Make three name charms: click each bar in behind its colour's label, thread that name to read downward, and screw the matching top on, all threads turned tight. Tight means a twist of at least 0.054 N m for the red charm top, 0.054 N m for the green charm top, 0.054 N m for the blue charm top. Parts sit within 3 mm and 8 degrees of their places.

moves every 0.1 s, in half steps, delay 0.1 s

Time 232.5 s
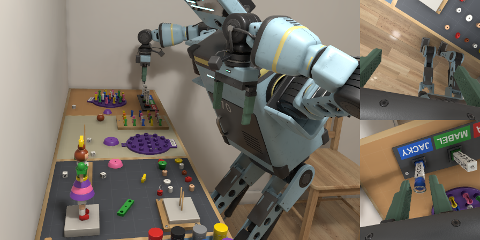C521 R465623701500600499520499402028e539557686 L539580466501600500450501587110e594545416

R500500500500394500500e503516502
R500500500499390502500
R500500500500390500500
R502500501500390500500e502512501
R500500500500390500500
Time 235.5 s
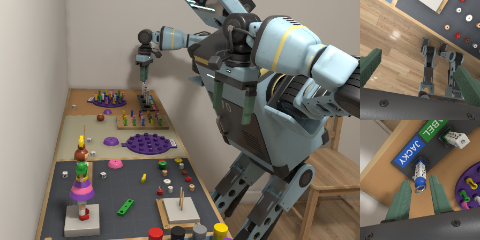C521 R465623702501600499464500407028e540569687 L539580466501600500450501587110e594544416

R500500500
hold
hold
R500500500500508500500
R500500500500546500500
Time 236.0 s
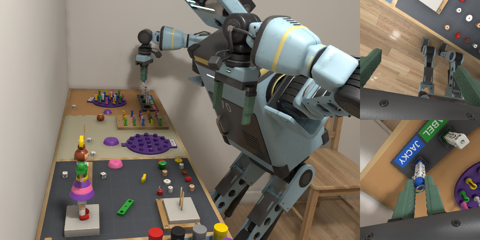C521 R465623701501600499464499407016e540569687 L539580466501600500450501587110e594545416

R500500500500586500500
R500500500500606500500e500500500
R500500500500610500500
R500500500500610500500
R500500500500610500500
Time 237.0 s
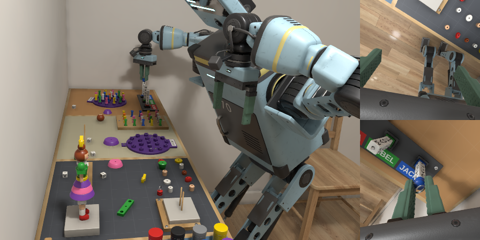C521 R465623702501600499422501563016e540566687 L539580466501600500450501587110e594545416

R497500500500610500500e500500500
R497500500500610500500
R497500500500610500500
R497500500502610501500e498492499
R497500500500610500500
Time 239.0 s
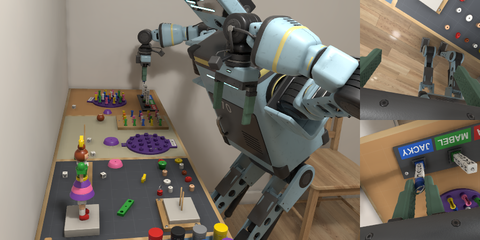C521 R465623701501600499515499401015e539557686 L539580466501600500450501587110e594545416

R497502500500500500500
hold
hold
R497502500500498500513
hold
hold
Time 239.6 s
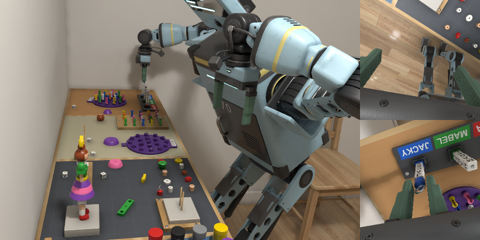C521 R465623701501600499513499401028e539557686 L539580466501600500450501587110e594545416

hold
R503500500500492500500
R500500500499454502500
R500500500499414502500e506514502
R500500500500394500500
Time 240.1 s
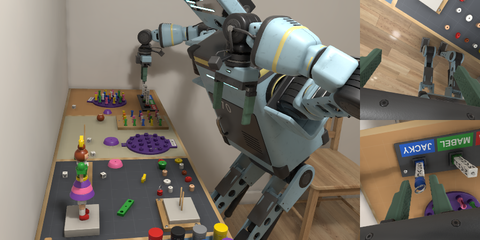C521 R465623702500600499545499411028e539558686 L539580466501600500450501587110e594545416

R500500500500390500500
R500500500500388500500e504512501
R502500501500390500500
R500500500500392500500e503516502
R500500500500392500500
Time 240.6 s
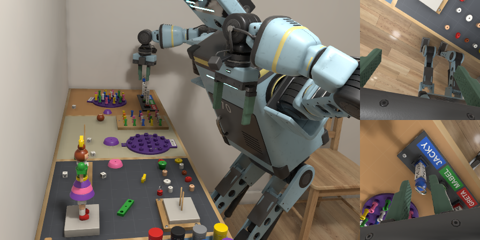C521 R465623702500600499600500492028e540561686 L539580466501600500450501587110e594545416

R500500500500388500500
R500500500500388500500e502512501
R500498500500390500500
R500500500500390500500
R500500500500390500500e500506500
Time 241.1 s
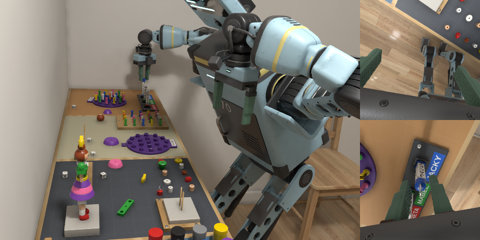C521 R465623701500600499557500582028e540563687 L539580466501600500450501587110e594545416

R500500500500390500500
R499500502500390500500e499512502
R499500502500390500500
R500500500500388500500
R500500500500390500500e500508500
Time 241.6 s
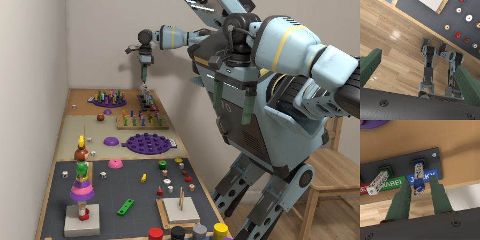C521 R465623702500600499459501591028e540565687 L539580466501600500450501587110e594545416

R500500500500390500500
R500500500500390500500
R500498500500390500500e499508502
R500500500500390500500
R500502500500390500500
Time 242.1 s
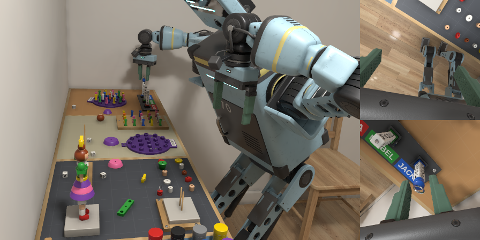C521 R465623702500600499401500512028e540567687 L539580466501600500450501587110e594545416

R500500500500390500500e500506500
R500498500500390500500
R500500500500390500500
R500500500500390500500e500506500
R500500500500398500500
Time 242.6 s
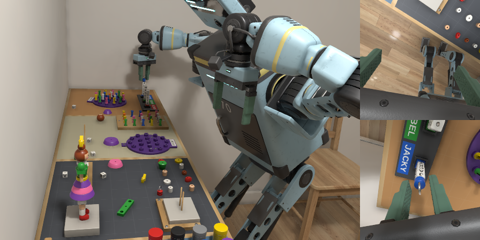C521 R465623702500600499432500427028e540568687 L539580466501600500450501587110e594545416

R498500499500436500500
R500500500500476500500
hold
R500500500500502500482
R500500500
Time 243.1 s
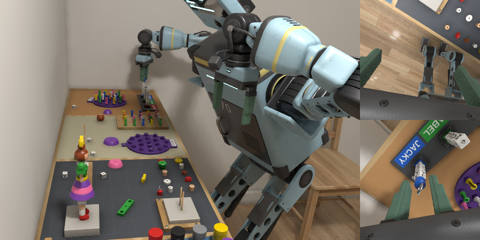C521 R465623702500600499464500407028e540568687 L539580466501600500450501587110e594545416

R500500500500500500500
hold
R500500500500508500500
R500500500500546500500
R500500500500586500500e503502500
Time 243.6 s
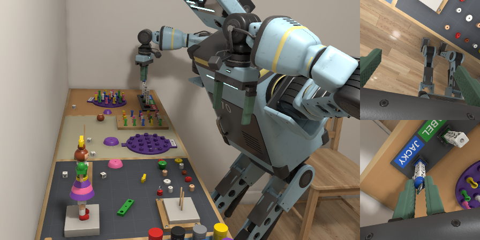C521 R465623701501600499451500413015e540568687 L539580466501600500450501587110e594545416

R500500500500606500500
R500500500500610500500
R500500500500610500500e500498500
R498500499500608500500
R498500499500608500500
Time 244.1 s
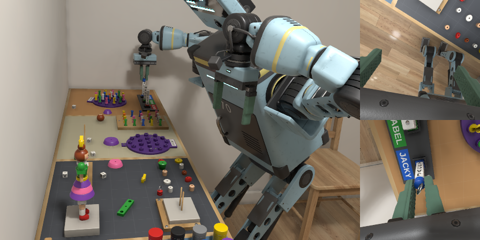C521 R465623702501600499401501486015e540567687 L539580466501600500450501587110e594545416

R498500499500610500500e500498500
R498500499502610501500
R497500500502610501500
R496500499500610500500e497498500
R496500499500610500500
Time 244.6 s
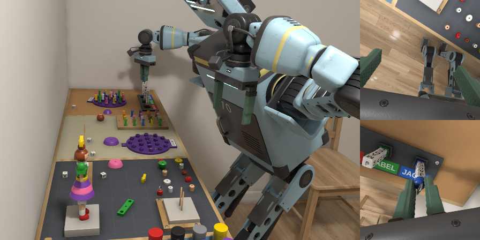C521 R466623702501600499445501584015e540566687 L539580466501600500450501587110e594545416

R496500499500610503500
R494500501500610503500e500498500
R494502501500610500500
R494502501502612501500
R496502502502610501500e498490499
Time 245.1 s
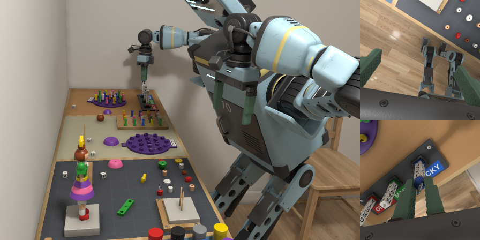C521 R466623701501600499544500590015e540564687 L540580465501600500450501587110e594545416

R496502502502610501500
R495502504502610501500e501494498
R495502504502610501500
R496502502502610501500e500496500
R498502503502610501500
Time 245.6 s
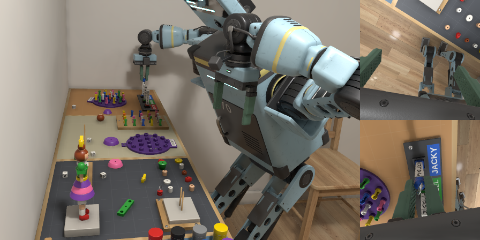C521 R465623701501600499600499509015e540562687 L539580465501600500450501587110e594545416

R498502503502612501500
R498502503502612501500e498492499
R498502503502610501500
R498502503500610500500
R499502502500612500500e498490499
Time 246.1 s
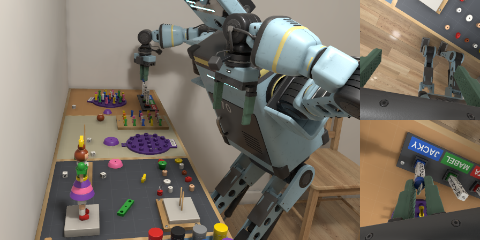C521 R465623701500600499559499419015e539559686 L539580466501600500450501587110e594545416

R499502502503604500500
R499502502500564500500
R499502502500522500500
hold
hold
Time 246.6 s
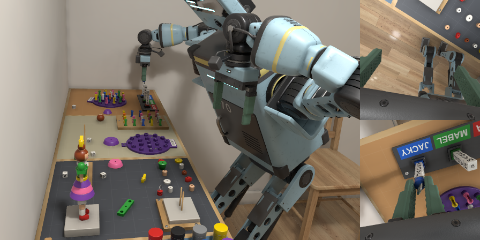C521 R465623701500600499513499401015e539557686 L539580466501600500450501587110e594545416

R500502500500500500513
hold
hold
hold
R500500500500492500500
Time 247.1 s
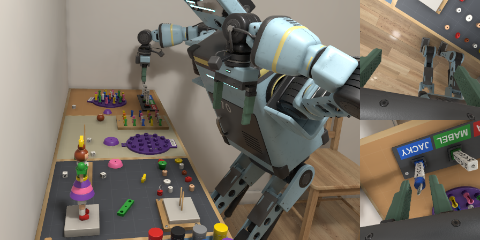C521 R465623701500600499513499401028e539557686 L539580466501600500450501587110e594545416

R502500501500454500500
R502500501500414500500e503514502
R500500500500394500500
R500500500500390500500
R500500500500390500500e502514501
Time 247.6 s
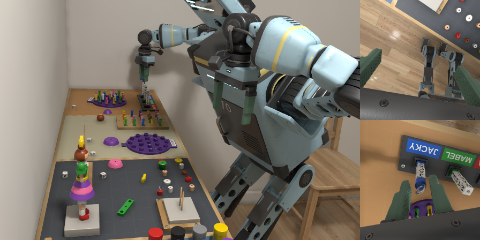C521 R465623702501600499569499428028e539559686 L539580466501600500450501587110e594545416

R500500500499390502500
R500498500499392502500
R502498501500392500500e502508501
R500500500500390500500
R499502502500390500500e499512502
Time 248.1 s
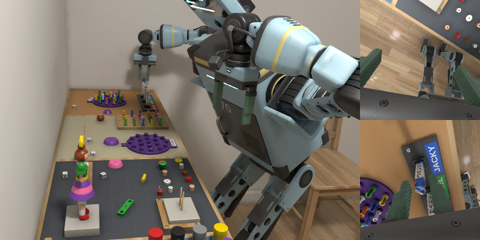C521 R465623701500600499597500523028e540562686 L539580466501600500450501587110e594545416

R499500502500392500500
R500500500500390500500e502510501
R500500500500390500500
R500500500500390500500
R500500500500390500500e499512502
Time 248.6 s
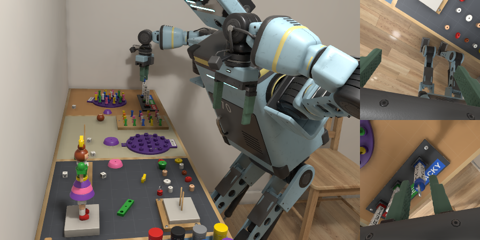C521 R465623702500600499531501595028e540564687 L539580466501600500450501587110e594545416

R500498500500390500500
R500500500500392500500
R500500500500390500500e500506500
R500500500500390500500
R500500500500390500500
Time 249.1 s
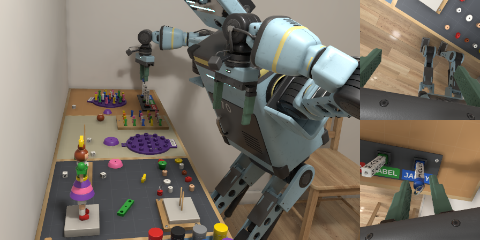C521 R465623702501600499427501568028e540566687 L539580466501600500450501587110e594545416

R500500500500392500500e503506500
R500500500500392500500
R500500500500390500500
R500500500500396500500e502510501
R500500500500436500500
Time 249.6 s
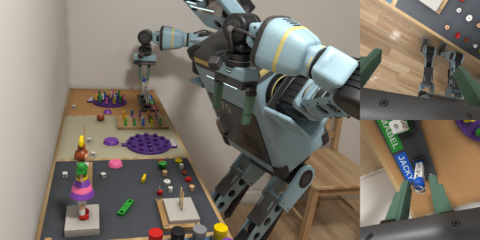C521 R465623702501600499403500475028e540568687 L539580466501600500450501587110e594545416

hold
R500500500500496500500
R500500500500500500481
hold
R500500500
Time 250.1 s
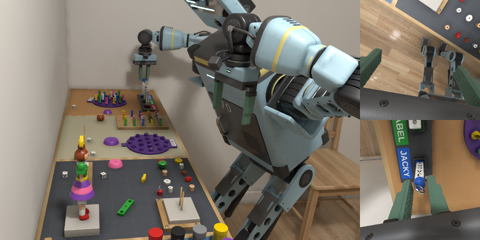C521 R465623702501600499406500465016e540568687 L539580466501600500450501587110e594545416

hold
R500500500500508500500
R500500500500544500494
R500500500500584500500
R500500500500604500500e500498500
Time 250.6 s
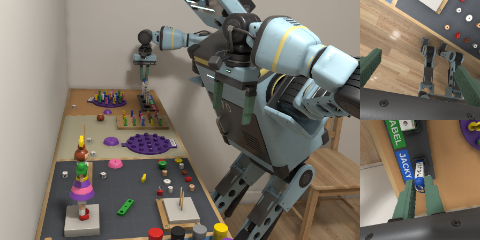C521 R465623702501600499400501497015e540567687 L539580466501600500450501587110e594545416

R498500499500608500500
R498500499500606500500
R497500500502608501500e500498500
R497500500502608501500
R497500500500608500500
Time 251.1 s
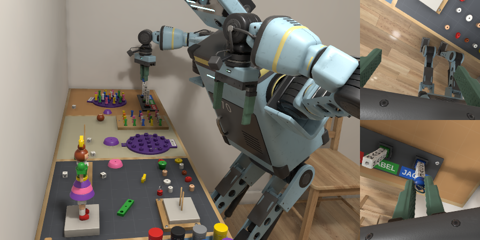C521 R466623701501600499444501583015e540566687 L539580466501600500450501587110e594545416

R497500500500608500500
R497500500502608501500e500498500
R496500502502608501500
R496500502502608501500
R496500502502606501500e498492499
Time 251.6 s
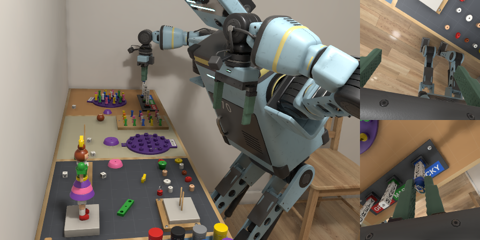C521 R466623701501600499531501595015e540565687 L539580466501600500450501587110e594545416

R496500502502608501500
R498500503502608501500e500498500
R498500503502608501500
R498500503502608501500
R498500503500608500500
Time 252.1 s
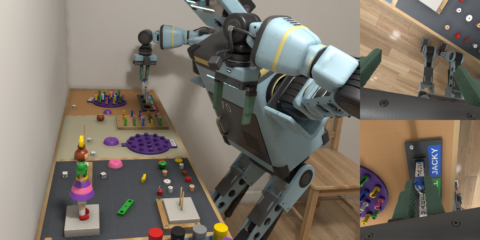C521 R465623701500600499597500525015e540563687 L539580466501600500450501587110e594545416

R499500502500610500500e498492499
R500502500500602500500
R498502499500564500500
R497500500500524500500
hold
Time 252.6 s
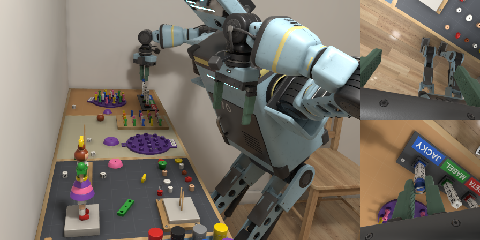C521 R465623702500600499586499449016e540560686 L539580466501600500450501587110e594545416

hold
R497500500500500500512
hold
hold
hold
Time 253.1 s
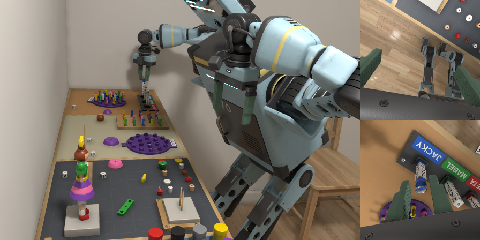C521 R465623702500600499586499448028e539560686 L539580466501600500450501587110e594545416

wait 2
R500468497500498500500
R499438489500494500500
R492446458500482500500e501490498
R485474428500470500500e494500501
R480490411500464500500e489502501
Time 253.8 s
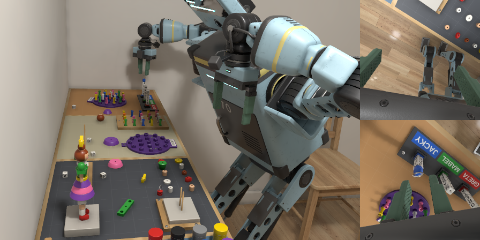C521 R464614695500600499590499457028e539558686 L539580466501600500450501587110e594545416

R480496411500462500500e479500501
R480498411500462500500e473502502
R482500410500464500500e468506503
R482500410498464499500
R480500411498462499500
